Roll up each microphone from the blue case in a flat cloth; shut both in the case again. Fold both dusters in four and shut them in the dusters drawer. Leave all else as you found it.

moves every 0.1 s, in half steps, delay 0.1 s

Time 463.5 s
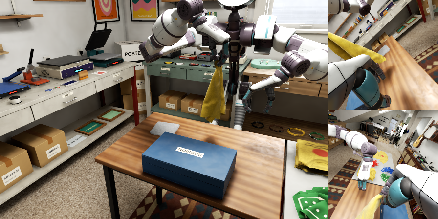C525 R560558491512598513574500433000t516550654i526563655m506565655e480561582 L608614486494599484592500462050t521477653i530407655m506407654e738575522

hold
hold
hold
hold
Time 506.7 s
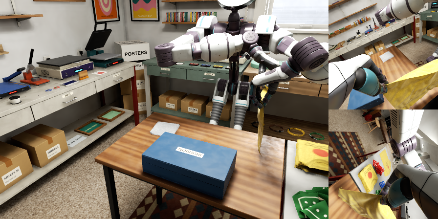C525 R626594511476578443592500461000t516549654i526562654m506564655e502564563 L598592457508598516589500454000t521447654i532433656m506439654e696576500

R483526506 L485526506
R476532510 L478532509
R472532512499498498500 L472532512
R469530514499496498500 L470530516
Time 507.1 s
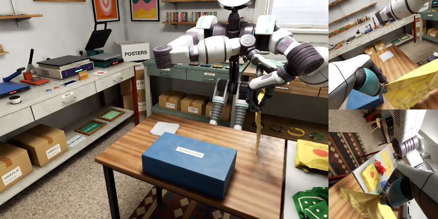C525 R623599512476579443593500462000t516549654i526562654m506564655e499567566 L595597458508598516589500454000t521447654i532433656m506439654e694578501

R466528517500496500500 L466526517
R463524519498496501500 L463524519
R461522520498494501500e459508542 L463524519
R461522520498494501500e457504543 L463522519
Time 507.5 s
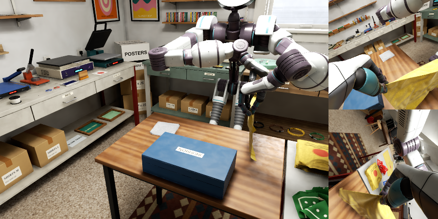C525 R616604515478579442593500464000t516549654i526562654m506564655e492571573 L589603461508598516589500454000t521447654i532433656m506439654e691581501

R461520520498494501500e459502543 L461520520
R461524520500494500500e460508545 L462522522
R461522520500494500500e461506547 L461520520
R461522520500496500500 L463522519
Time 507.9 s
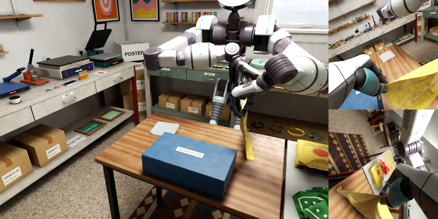C525 R609608519480578440595500469000t516549654i526562654m506564655e483573582 L581607465508598516589500454000t521447654i532433656m506439654e687584501

R461520520498494501500 L463520519
R461524520 L464524521
R463524519498494501500 L461522520e482508500
R463524519500494500500 L463524519
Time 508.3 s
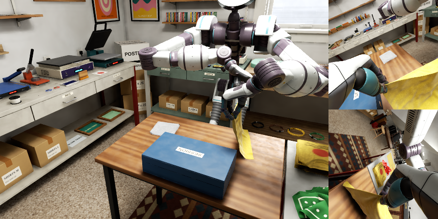C525 R601613523482577439596500472000t516549654i526562654m506564655e476574592 L573612469508598516589500454000t521447654i532433656m506439654e683587501

R463526519500494500500 L466526517
R464528518500494500500 L467528519
R464530518500494500500 L466528517
R464530518500494500500 L466528517
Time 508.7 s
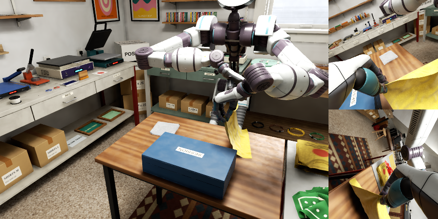C525 R594618527485577438597500476000t516549654i526562654m506564655e469576602 L566617473508598516589500454000t521447654i532433656m506439654e678589501

R464530518500494500500e474494550 L466530517
R465530516500494500500 L466532517
R467532515501494502500 L470532516
R470534516503494501500 L472534515
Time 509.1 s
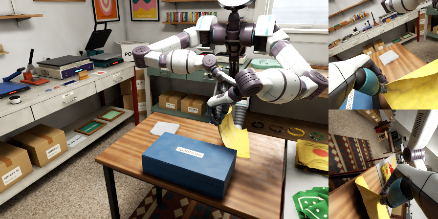C525 R587624530487577437598500480000t516549654i526562654m506564655e464575612 L559623476508598516589500454000t521447654i532433656m506439654e674592502

R470534516502494499500 L472534516
R472536515500494500500 L472536516
R471536513500494500500 L472534515
R473534514500494500500 L473532514
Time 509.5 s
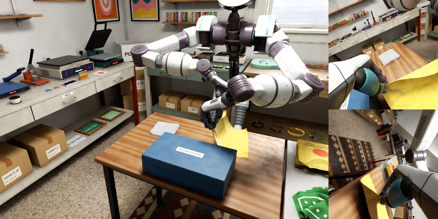C525 R581631533490577437599500484000t516549654i526562654m506564655e460575621 L554630479508598516589500454000t521447654i532433656m506439654e670596503

R477528512 L479530511e488508504
R484522508500498500500 L486522507
R491512505500498500500 L491512505
R496506502
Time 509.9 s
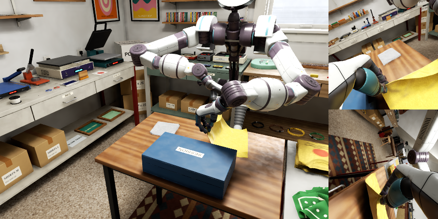C525 R576637536492577436599500487000t516549654i526562654m506564655e458576627 L549635482508598516589500454000t521447654i532433656m506439654e667598504

R498502501
hold
hold
L498500501
R502498499 L502500499
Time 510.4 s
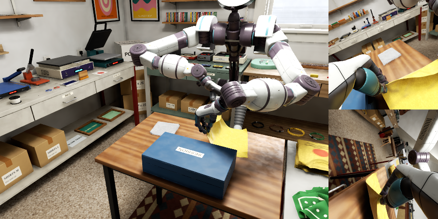C525 R576637536492577436599500487000t516549654i526562654m506564655e458576628 L549636482508598516589500454000t521447654i532433656m506439654e666598504

R505498497501498502500 L507500496
R512498494501496502500 L516498492501498502500
R522496491500494504500 L526496489502496504500
R529496487501492506500 L536496483502494504500
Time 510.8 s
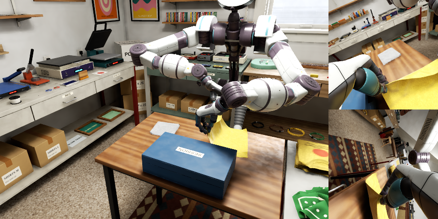C525 R577637536492577437599501489000t516549654i526562654m506564655e458575626 L550636481508598516589500455000t521447654i532433656m506439654e668598504

R536496486500490509500 L545496479502494504500
R539498484500490509500e522486437 L547496478505494504500
R540500486500490509500 L548500480505496506500
R539502484501488511500 L548500480505496506500
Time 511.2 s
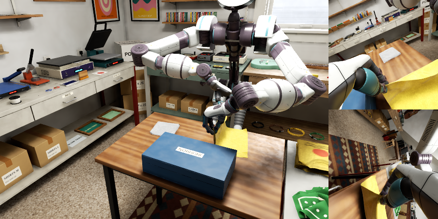C525 R583636533492576436600506495000t516549654i526562654m506564655e461574616 L558635478504598518591503458000t521447654i532433656m506439654e676599505

R539504484501486511500 L548504480505498506500
R539508484501486511500 L548504480508500507500
R538512487501488511500 L551508481509500509500e539504509
R537514488499488512500 L549512481509500509500
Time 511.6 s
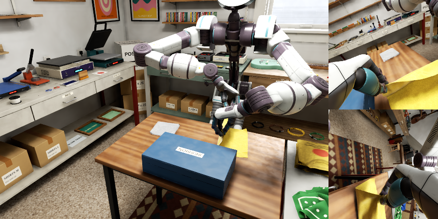C525 R591637530492576436599513504000t516549654i526562654m506564655e467571604 L567635474499598522591510460000t521447654i532433656m506439654e683600507

R537516488499488512500 L549514481507502510500
R535520489499488512500 L545518483507502510500
R532522488498490510500 L543522482509504509500
R530524489498490510500 L541526483509504509500
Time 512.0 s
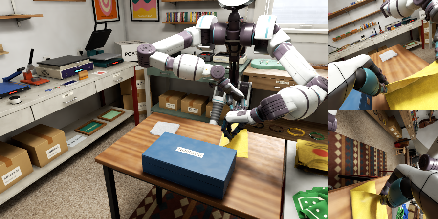C525 R598641527491575435597521511000t516549654i526562654m506564655e473570593 L577638470493596527590518460000t521447654i532433656m506439654e690602509

R529528492498490510500 L539530484509504509500
R527530491498490510500 L539534484509504509500
R528530492498490510500 L536536486507506510500
R525528492500490509500 L530536489506506508500
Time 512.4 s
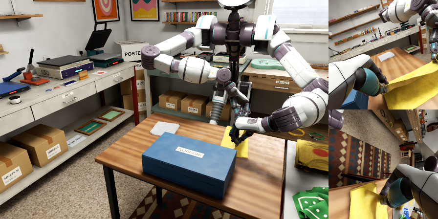C525 R604646525491574433594528518000t516549654i526562654m506564655e480572585 L585644467487593533587527459000t521447654i532433656m506439654e693605512

R520530494499492507500 L525534492504506507500
R513524495498494505500 L519528493503504505500
R510516497498496505500 L512520496502502504500e501502502
R506508499499496503500 L505512497e502498499
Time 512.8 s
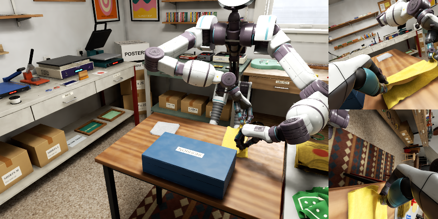C525 R608652524491573432592533523000t516549654i526562654m506564655e485574580 L590650466483591537584533457000t521447654i532433656m506439654e692608513

L504504498
L502502499500500500500
L500498500
hold
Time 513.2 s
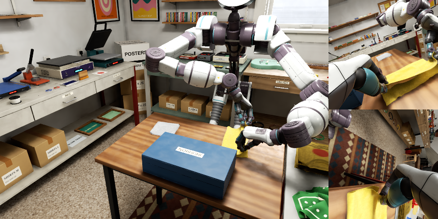C525 R609653524491572431591534524000t516549654i526562654m506564655e486574579 L591652465482591538584534457000t521447654i532433656m506439654e693608513

hold
L500502500
R500504500 L500504500
R500508500e503500496 L502510499
R500512500e504502498 L502514499
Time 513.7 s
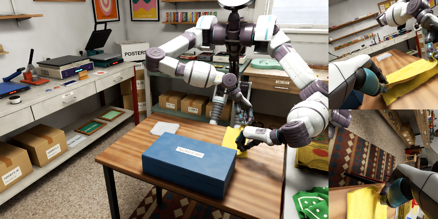C525 R609653524491572431591534524000t516549654i526562654m506564655e486574579 L591652465482591538584534457000t521447654i532433656m506439654e693608513

R500514500 L504518498
R501516502 L504518498
R501516502 L503520501
R503512501 L503516501
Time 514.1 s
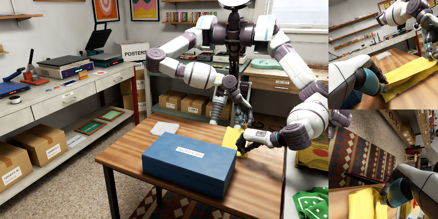C525 R609656524491572431591534524000t516549654i526562654m506564655e486575579 L591655465482591538584534457000t521447654i532433656m506439654e692609514

R502508499 L502510499
L502508499
R500502500
hold
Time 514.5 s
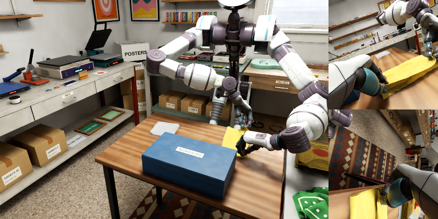C525 R610658524491572431591534524000t516549654i526562654m506564655e487577579 L592658465482591538584534457000t521447654i532433656m506439654e692610514

hold
R503502501t508525491i503486494m500493496 L502498499t503477491i497517493m501505497
R504502503t507510496i503499499m500503498 L503498496t502493496i498504497m500496499
R506500503t506492499i503513500m500513500 L504498495t501511499i499491499m500486500
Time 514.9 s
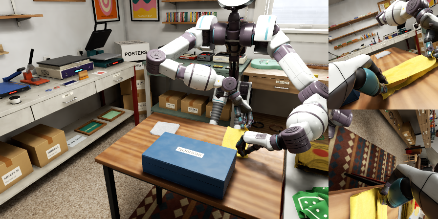C525 R610658524491572431591534524000t517550654i528562655m506565655e487577579 L592658465482591538584534457000t521447654i531433656m506438654e692610514

R506498503t504485500i501518500m500515500 L505500497t501518500i499484500m500485500
R508500503t504483501i501518500m500513501 L505500497t501519500i499486499m500483501
R507500501t501491500i500509500m500505500 L507500496t500510500i500494499m500492500
R507500501t500498500i500502500 L507498496t500503500m500497500
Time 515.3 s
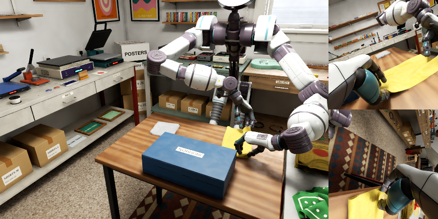C525 R611658525491572431591534524025t522535653i530581655m506581655e488578579 L593658464482591538584534457025t522464653i530418655m506420654e692609514

R507500501i500499500 L507498496i500501500
R508500503 L507500496t500499500
R511500503i500499500 L511500494
R515500503 L514500493
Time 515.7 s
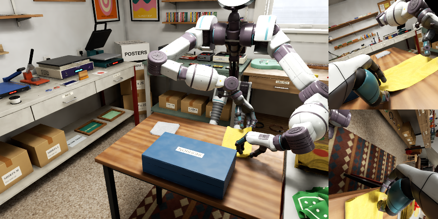C525 R613658525491572431591534524026t521535653i530581654m506581654e489578578 L594658463482591538584534457026t522465653i530419654m506419654e692609514

R518500504 L517500489
R521498505 L517500489
R522496507 L519498488
R522492507 L518492491
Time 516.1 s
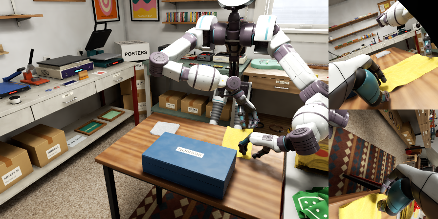C525 R616658526491572431591534524025t521535653i530581655m506581654e491580576 L598658461482591538584534457026t522465653i530419654m506419654e693609514

R519484506 L517482489
R515474503 L513472491
R513464503 L511464494
R507460501 L505462497e512482494
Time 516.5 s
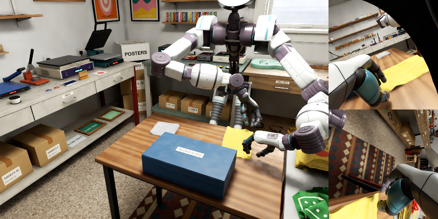C525 R620654527491572431591534524025t521535653i530581655m506581654e494580574 L601653459482591538584534457026t522465653i530419654m506419654e695607514

R504462500 L504464498e512482492
R500476500 L502476499
R500490500 L500490500
hold
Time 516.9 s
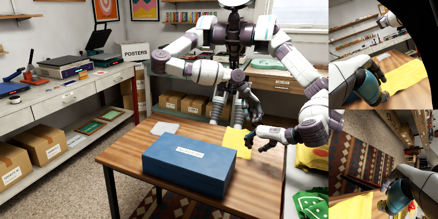C525 R621648527491572431591534524025t521535653i530581655m506581654e494576572 L602647459482591537584534457026t522465653i530419654m506419654e697604512

hold
hold
B496500500
B486500500
B470500500
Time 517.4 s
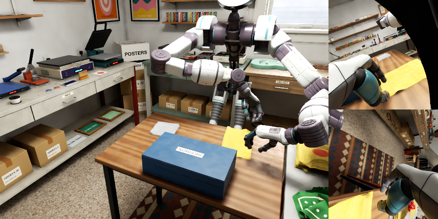C525 R621648527491572431591534524025t521535653i530581655m506581654e494576573 L602648459482591538584534457026t522465653i530419654m506419654e697604513

B455500500
B443500500
B438500500
B438500500
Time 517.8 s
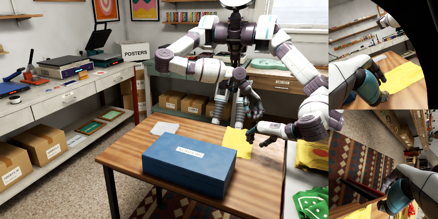C525 R628648541491572432591534524025t521535653i530581655m506581654e501575586 L609648473483591538584534457026t522465653i530419654m506419654e704604526

B445500500
B455500500
B469500500
B485500500
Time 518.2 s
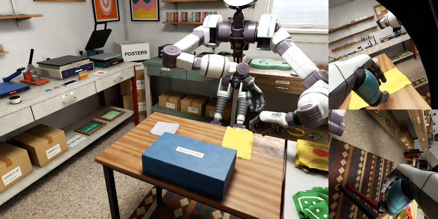C525 R638647562491572431591534524025t521535653i530581655m506581654e511576607 L619647494482591537584534457026t522465653i530419654m506419654e714604547

hold
hold
hold
hold
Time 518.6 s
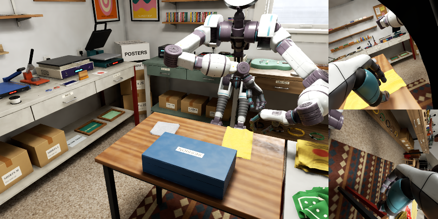C525 R640648565491572431591534524025t521535653i530581655m506581654e513576610 L621648497482591537584534457026t522465653i530419654m506419654e716604550

hold
hold
hold
hold
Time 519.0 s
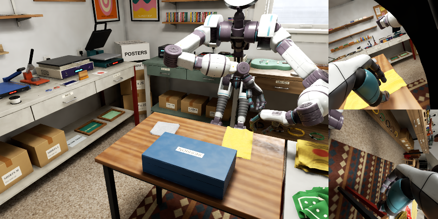C525 R640648565491572431591534524025t521535653i530581655m506581654e513576610 L621647497482591537584534457026t522465653i530419654m506419654e716604550

hold
hold
R498500501501502497500t500497500i500503500m500503500 L499498503500498500500t500504500i500496500m500496500
R494500501502506495500t500494500i500507500m500507500 L496500502499494498500t500508500i500492500m500492500
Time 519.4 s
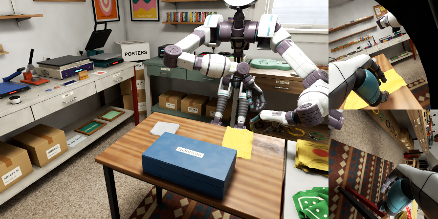C525 R640648565491572431591534524025t521535653i530581655m506581654e513576610 L621647497482591538584534457026t522465653i530419654m506419654e716604550

R489502501504514491500t500491500i500510500m500509500 L494500501498488496500t500510500i500490500m500490500
R486500503504520487500t500489500i500510500m500510500 L490498503497484495500t500511500i500489500m500489500
R481502503504524482500t500489500i500510500m500510500 L488496504495480496500t500511500i500489500m500490500
R477502503505526479500t500492500i500507500m500508500 L487496505495478496500t500511500i500489500m500490500
